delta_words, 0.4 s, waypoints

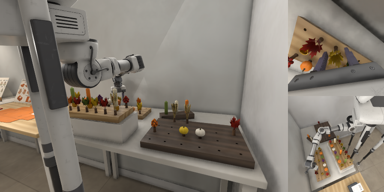R -218 302 1147, 0 100 -1, 93 1 37, 54. Base. Camera 382, -1 23 97, 100 5 0

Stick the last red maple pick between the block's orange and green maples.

R right 13 up 64 near 10 tipaway 0
